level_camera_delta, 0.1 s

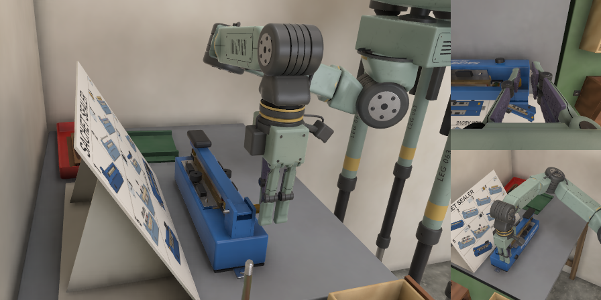R 93 334 553, 1 100 1, 30 0 -95, 21. Base. Camera 1201, 3 40 92, 100 -7 0

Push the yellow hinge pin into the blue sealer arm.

R502498502500500500539 B500500500
